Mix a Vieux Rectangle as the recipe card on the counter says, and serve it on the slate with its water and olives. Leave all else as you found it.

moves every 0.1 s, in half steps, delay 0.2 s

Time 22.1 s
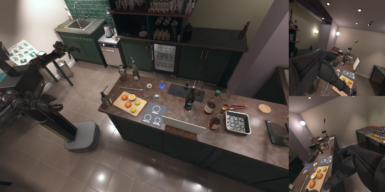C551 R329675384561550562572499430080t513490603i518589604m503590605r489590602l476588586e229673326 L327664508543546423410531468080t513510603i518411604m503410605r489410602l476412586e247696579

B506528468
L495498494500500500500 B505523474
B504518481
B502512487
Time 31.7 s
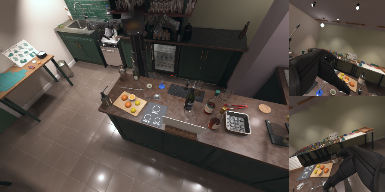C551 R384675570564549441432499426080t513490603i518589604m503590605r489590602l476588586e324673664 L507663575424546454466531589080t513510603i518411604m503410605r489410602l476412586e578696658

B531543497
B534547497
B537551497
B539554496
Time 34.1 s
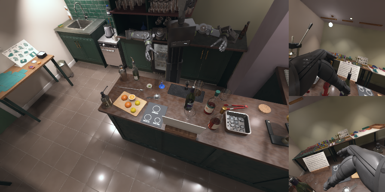C551 R503675489560550437428499430080t513490603i518589604m503590605r489590602l476588586e446672589 L626664487421546459471531591080t513510603i518411604m503410605r489410602l476412586e699696567

hold
hold
hold
hold
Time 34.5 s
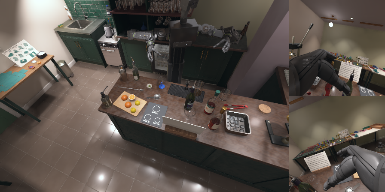C551 R506675488560550437428499431080t513490603i518589604m503590605r489590602l476588586e448672588 L629664486421546459471531591080t513510603i518411604m503410605r489410602l476412586e701696566

hold
hold
hold
hold
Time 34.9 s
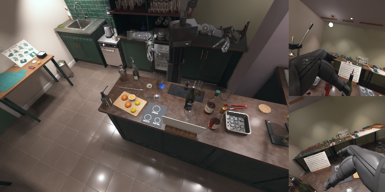C551 R505675488560550437428499431080t513490603i518589604m503590605r489590602l476588586e448673588 L628664486421546459471531591080t513510603i518411604m503410605r489410602l476412586e701696566

hold
hold
hold
hold
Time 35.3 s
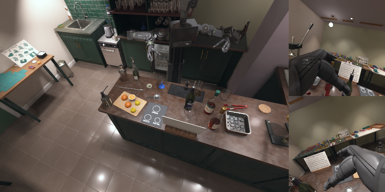C551 R505675488560550437428499431080t513490603i518589604m503590605r489590602l476588586e448673588 L628664486421546459471531591080t513510603i518411604m503410605r489410602l476412586e701696566

hold
Lr500504501
Li501500500m501500500r500524499l501513505
Li502500500r501551481l504539502
Lm502500500r502550460l506553481
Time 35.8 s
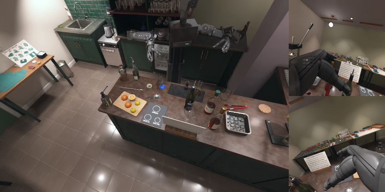C551 R505675488560550437428499431080t513490603i518589604m503590605r489590602l476588586e448673588 L628664486421546459471531591080t513510603i518411604m504410605r489417603l477415587e701696566

Lr503529456l504540462
Ll503516464
Lr500500489l501502482
Ll500499494
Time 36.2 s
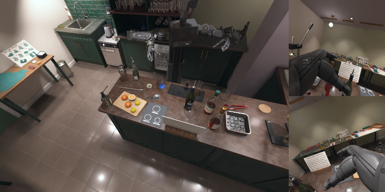C551 R505675488560550437428499431080t513490603i518589604m503590605r489590602l476588586e448673588 L628664486421546459471531591080t513510603i520411604m505410605r492466559l482468557e701696566

L499502502t500496501i500507501m500504500r500500499l500500497
L492514497502498501500t500490501i500513501m500510500
L481532489504494501500t500489501i500513501m500512500
L465560477506490502500t500494500i500504500m500511500
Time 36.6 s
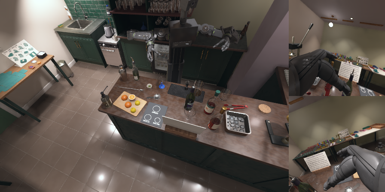C551 R505675488560550437428499431080t513490603i518589604m503590605r489590602l476588586e448673588 L628664485421546459471531591077t513506604i520418605m505415605r492466556l482467550e701697565

L449586468509486501500t500495500i500503500m500505500
L434610465508482503500t500496500i500501500m500501500
L426624469506478505500t500481500i500510500m500508499r500500498l501500499
L422630478504476508500t500497500i500501500m500502500r500500499l501500500
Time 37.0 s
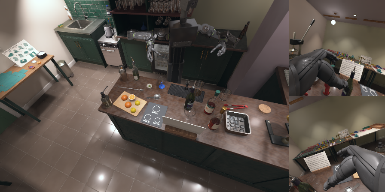C551 R505675488560550437428499431080t513490603i518589604m503590605r489590602l476588586e448673587 L621677480424547456464526590061t513498604i520425606m505424605r492466556l482467550e695706559

L421632492501474508500t500502500m500499500
L421634510497472510500m500497501r500500501
L426634528495470514500m500498500e397628544
L430634545494468515500e394624574
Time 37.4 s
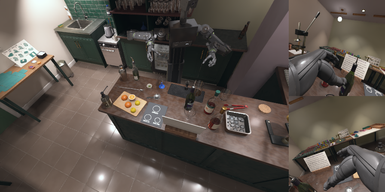C551 R505675488560550437428499431080t513490603i518589604m503590605r489590602l476588586e448673588 L608700477429545446451523584056t513494605i520426606m505426605r492466555l482467550e681726556

L438632559495464516500e392612597
L445632569500460517500e388598614
L452634569505458516500e385578617
L457636563514454515500e378562614
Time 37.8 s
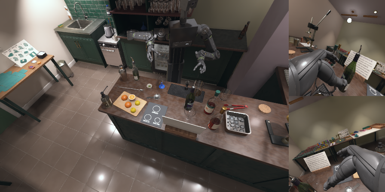C551 R505675488560550437428499431080t513490603i518589604m503590605r489590602l476588586e448673588 L597722485437537432433519572057t513496605i520426606m505425605r492466556l483467550e663746571

L461636551521452512500e362546608
L464632536526454509500e364530585
L471616523526458504500e385516553
L479588515523468502500
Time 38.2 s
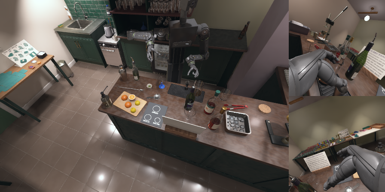C551 R505675488560550437428499431080t513490603i518589604m503590605r489590602l476588586e448673587 L590745493454540421415506553058t513496605i520426606m505425605r492466556l482467550e642755589

L490558507516480502500
L498528503509490501500
L500510503504496501500
hold
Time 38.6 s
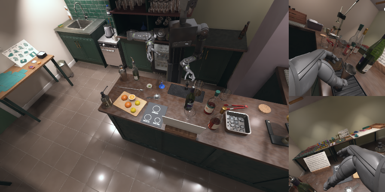C551 R505675488560550437428499431080t513490603i518589604m503590605r489590602l476588586e448673587 L587758495465548420408500540058t513496605i520426606m505425605r492466556l482467550e631756593

hold
hold
hold
hold
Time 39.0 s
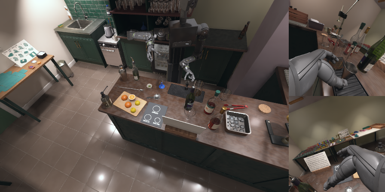C551 R505675488560550437428499431080t513490603i518589604m503590605r489590602l476588586e448673587 L587758495465549420408500540058t513496605i520426606m505425605r492466556l482467550e631756593

L504500501
L506500499
hold
hold
hold
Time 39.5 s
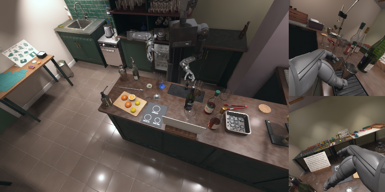C551 R505675488560550437428499431080t513490603i518589604m503590605r489590602l476588586e448673587 L588758495465549420408500540058t513496605i520426606m505425605r492466556l482467550e631756593

L493502493
L483506483
L478512469
L475518462
L481522459
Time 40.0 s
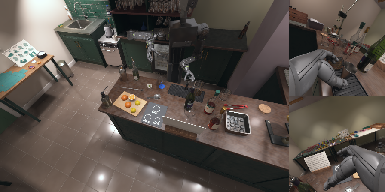C551 R505675488560550437428499431080t513490603i518589604m503590605r489590602l476588586e448673587 L586759493465549420408500540058t513496605i520426606m505425605r492466556l482467550e628756590

L482522460t500498500i500502500m500503500
L486520465t500496500i500504500m500505500
L488518472m500505500
L495512484t500496500i500504500m500505500
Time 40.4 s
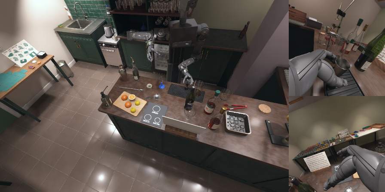C551 R505675488560550437428499431080t513490603i518589604m503590605r489590602l476588586e448673587 L582763486466549420408500540056t513495605i520427606m505426605r492466556l482467550e624755585

L499506492t500496500i500505500m500505500
L501500498m500505500
Lt500496500i500505500m500505500
Lt500496500i500505500m500505500
